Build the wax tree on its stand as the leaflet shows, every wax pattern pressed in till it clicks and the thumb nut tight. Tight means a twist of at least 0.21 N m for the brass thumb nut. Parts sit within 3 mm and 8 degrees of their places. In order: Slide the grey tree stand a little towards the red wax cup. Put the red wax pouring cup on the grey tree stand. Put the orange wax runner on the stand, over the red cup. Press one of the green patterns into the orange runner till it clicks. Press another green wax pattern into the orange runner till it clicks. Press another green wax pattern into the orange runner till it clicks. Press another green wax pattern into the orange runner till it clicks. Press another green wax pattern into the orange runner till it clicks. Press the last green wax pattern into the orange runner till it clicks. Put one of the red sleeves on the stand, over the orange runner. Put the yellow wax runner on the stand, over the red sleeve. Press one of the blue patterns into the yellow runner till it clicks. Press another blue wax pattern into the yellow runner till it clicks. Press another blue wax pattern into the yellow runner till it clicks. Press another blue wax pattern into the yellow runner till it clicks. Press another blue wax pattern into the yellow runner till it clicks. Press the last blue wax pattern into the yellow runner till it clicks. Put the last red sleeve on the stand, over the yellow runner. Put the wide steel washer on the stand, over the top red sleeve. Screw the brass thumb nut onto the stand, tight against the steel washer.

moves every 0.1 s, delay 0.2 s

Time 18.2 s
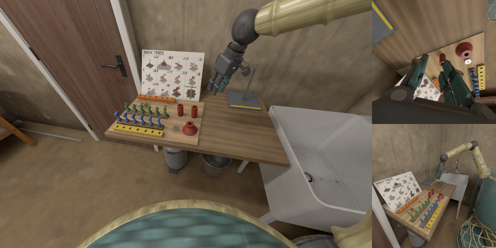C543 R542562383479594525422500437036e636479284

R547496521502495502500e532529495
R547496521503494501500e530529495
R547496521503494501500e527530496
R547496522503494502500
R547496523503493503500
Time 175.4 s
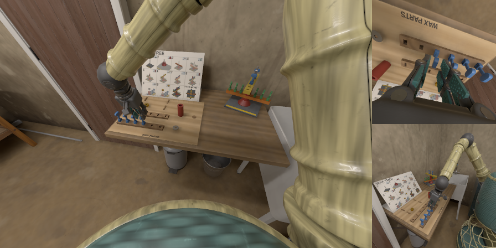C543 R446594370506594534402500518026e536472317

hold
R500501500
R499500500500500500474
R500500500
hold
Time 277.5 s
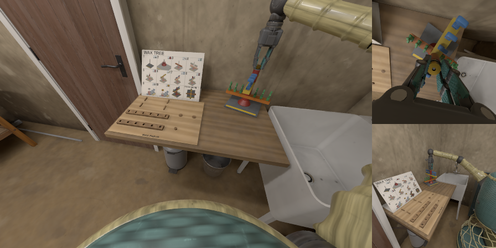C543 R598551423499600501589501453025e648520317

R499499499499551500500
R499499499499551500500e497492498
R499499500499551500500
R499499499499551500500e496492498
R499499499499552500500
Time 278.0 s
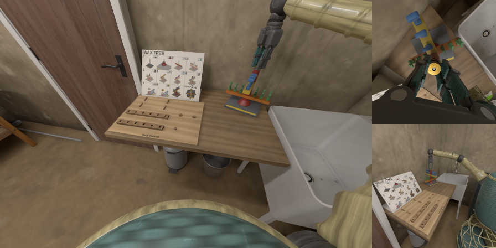C543 R598551423499600501511501401025e647516315

R499499499499551500500e495490498
R499499500499551500500
R499499500499552500500e495490498
R499499500499552500500
R499499500499551500500e494490498
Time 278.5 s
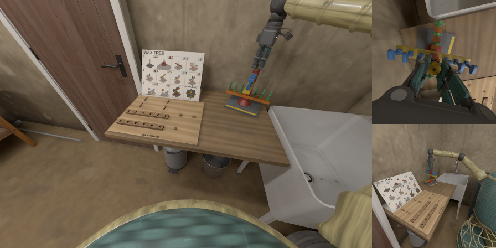C543 R598551423499600501423500436025e645510313

R499499500499551500500
R499499500499550500500e494489497
R499499499499551500500
R499499499499551500500e493488496
R499499499500551500500
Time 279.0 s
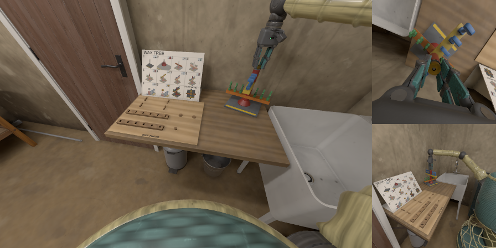C543 R598551423499600501404499528025e641504311

R499499499500552500500e491487496
R499499499499553500500
R499499500499554500500e489486497
R499499499500554500500
R499499499500554500500e487484496
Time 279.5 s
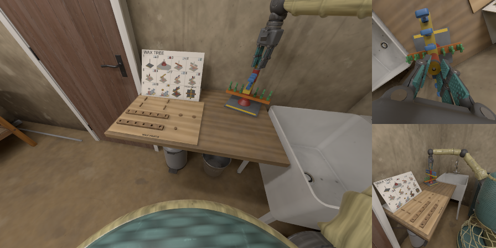C543 R598551423499600501472499596025e636496309

R500499499499553500500
R499499499499554500500e484483497
R499499499499553500500
R499499499499537500500e488488499
R500499499499516500500
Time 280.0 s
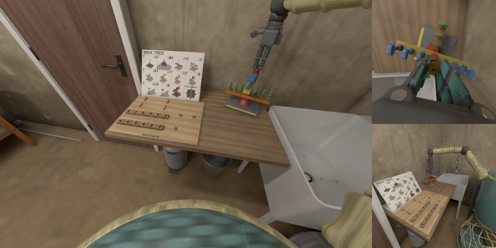C543 R598551423499600501567500574025e628487307

hold
hold
R499499499499499500514
R499499499499499500513
hold
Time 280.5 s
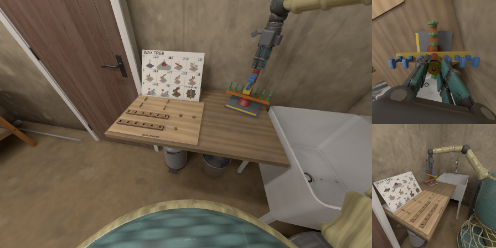C543 R598551423499600501577500564031e627486306

hold
R500499500500493500500
R500499500500473500500e509510502
R499500500500454500500
R500501500500447500500e517518504
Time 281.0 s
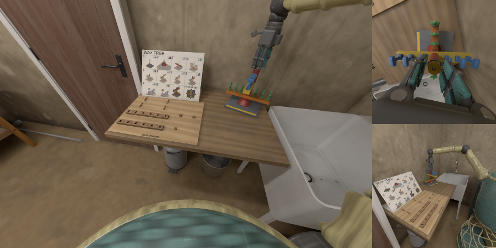C543 R598550423499600500563500577038e629488307

R499500500501446500500
R499499500500446501500e515518504
R499499500500446500500
R500500500500447500500e512517504
R499500499500446500500
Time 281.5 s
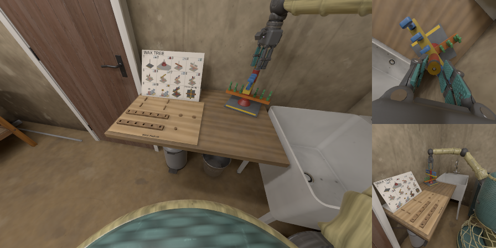C543 R598551423499600500468499595038e636497309

R499500500500447500500e510515504
R499500500500449500500
R500500500500449500500e508514504
R499499500500449500500
R499499500500449500500e506513504
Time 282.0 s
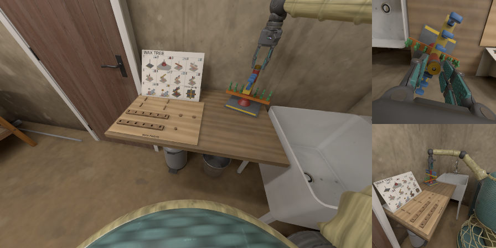C543 R598551423499600500403499523038e642505312

R499500499500449500500
R500500499500449501500
R499499500500449501500e506512504
R499499500501449500500
R499500500501448500500e504511504
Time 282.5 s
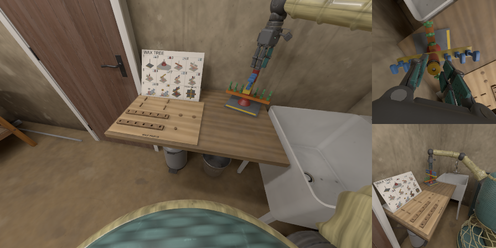C543 R598551423499600500426499433038e645511314

R499500499500449500500
R499500500500449500500e503510504
R499500500500449500500
R500499500500449500500e503509503
R499499500501449500500
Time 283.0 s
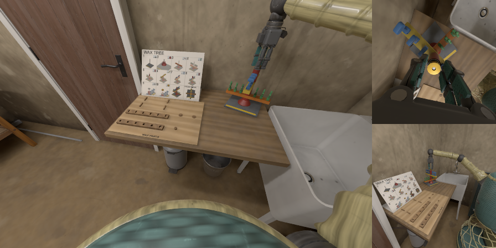C543 R598551423499600500515500401038e646516316

R499500500501449500500e504509502
R499499499500449500500
R499500499500449500500e502508504
R499500500500449500500
R500500500500449500500e502508503
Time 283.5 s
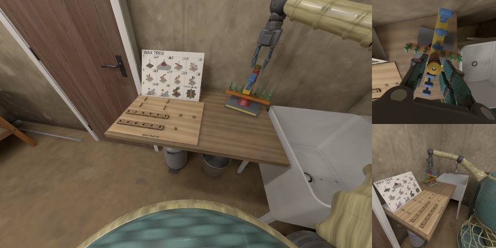C543 R598551423499600500591501458038e648521317

R499499500500455500500
R499499500500475500500
hold
R499500499500499500500
hold
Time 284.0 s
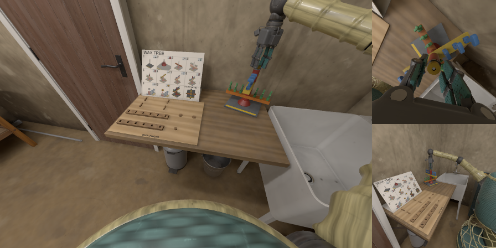C543 R598551423499600500598501518038e648523318

hold
R499499500500500500462
hold
hold
hold
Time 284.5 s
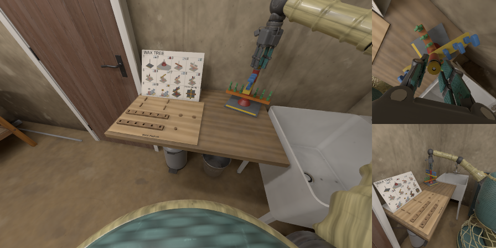C543 R598551423499600500598501518026e648523318

R499499499500507500500
R499499499500526500500e500499499
R499499499500543500500
R499499500500550500500
R499499500500551500500e498493498
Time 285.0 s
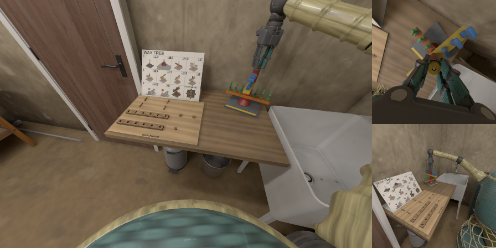C543 R598551423499600500598501482025e648522318

R499499500500551500500
R499499499500551500500e498493498
R499499499499551500500
R499499499499550500500e497492498
R499499500499550500500
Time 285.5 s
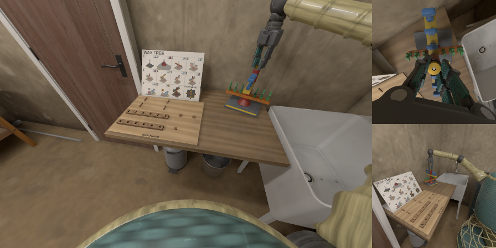C543 R598551423499600501540501408025e647517316

R499499500499551500500e496491498
R499499500499551500500
R499499499499551499500e495491498
R499499499499551499500
R499499500499551500500
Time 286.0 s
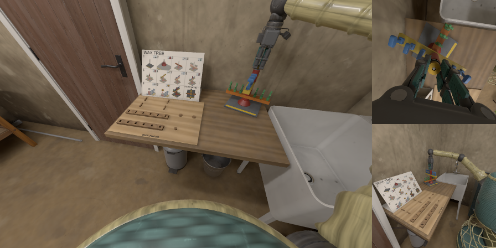C543 R598551423499600501448500415025e645513314

R499499499499552500500e496490497
R499499499499553500500
R499499499499553500500e494489497
R499499499500553500500
R499499499500554500500e493488496
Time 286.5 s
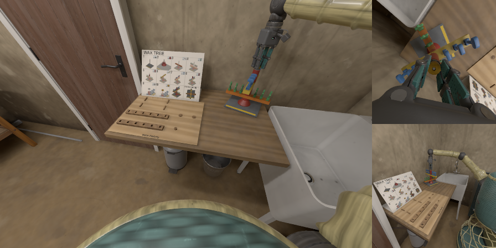C543 R598551423499600500400499497025e643507312

R499499499499554500500
R499499500499554500500e491487497
R499499499499554499500
R499499499500553499500e490485496
R499499499500554499500
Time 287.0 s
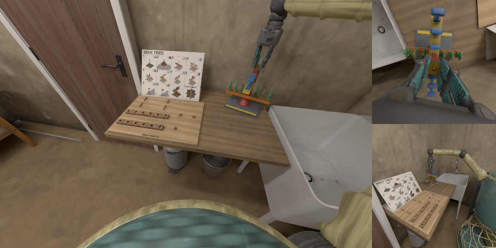C543 R598551423499600500445499583025e638499310

R499499499499555500500e488485496
R499499499499555500500
R499499499500542500500e489487497
R499498499500520499500
hold
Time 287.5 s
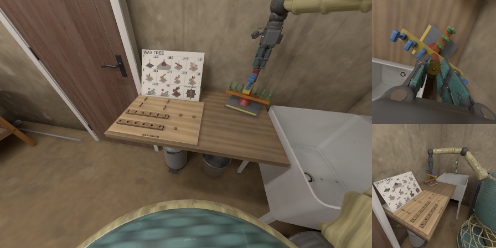C543 R598551423499600501535499594025e632491308

hold
hold
hold
R500498499500502500515
R500498499500502500513
R499499500
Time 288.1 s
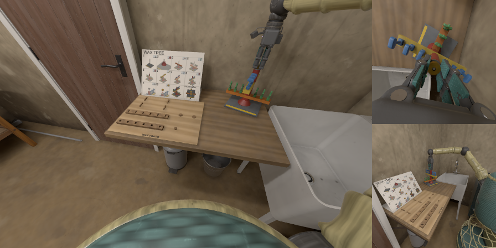C543 R598551423499600501539499592028e632490307

hold
R499495500
R500485499
R500474497500500500532e497495498
R499464495e496492496
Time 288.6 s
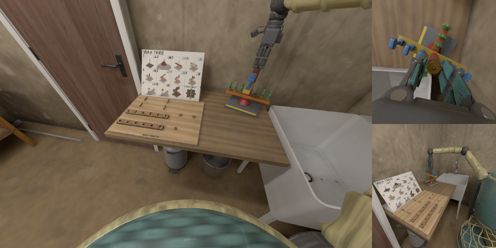C543 R598548423499600501540500592038e630489307

R499462491e496490491
R499466484e499489487
R500475483
R501484488
R500492494
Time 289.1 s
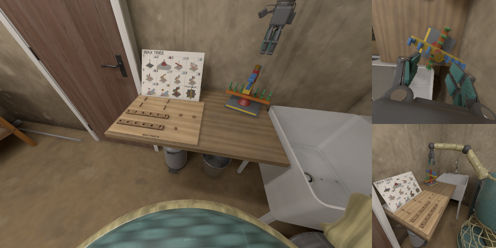C543 R598530417499600501540499592070e630485302

hold
hold
hold
hold
hold
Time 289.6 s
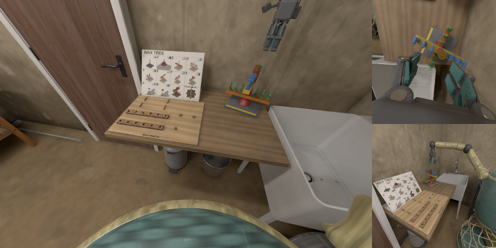C543 R598528416499600501540500592070e630484300

hold
hold
hold
hold
hold
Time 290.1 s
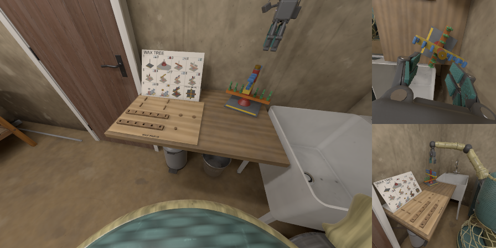C543 R598528416499600501540500592070e630484300

done
